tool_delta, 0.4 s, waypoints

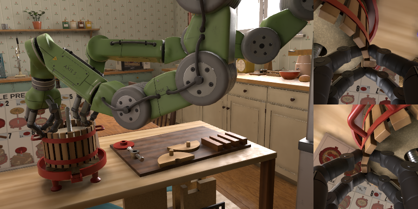R -261 231 901, -32 93 17, -44 1 -90, 3, tips 19 -10 146, 18 9 146, -18 7 146, -18 -8 145. L -356 229 782, -24 93 28, -78 -1 -62, 2, tips 19 9 146, 18 -10 146, -18 -8 147, -18 6 146. Base. Camera 413, -1 21 98, 100 4 0

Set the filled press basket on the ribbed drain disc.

R506501513500500500497t499526485i501460468m501464473r501529484 L507499514500500499498t500473483i501540470m501538473r501468479 B500500500
